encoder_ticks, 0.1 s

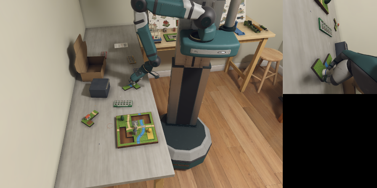R joints 88 71 129 -65 -44, 60 -396 28, -41 -29 -86, 58 -81 0, 10, tips 15 29 125, 15 64 126, 6 43 75. Torso joints 802. Base. Camera 1085 -210 863, -73 -10 -67, -11 99 -3
3052,2851,3511,1304,1545,10,15,29,125,15,64,126,6,43,75,802,0,0,2048

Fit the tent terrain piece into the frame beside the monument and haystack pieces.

3052,2852,3511,1304,1545,0,15,32,124,16,59,124,6,43,73,802,0,0,2048
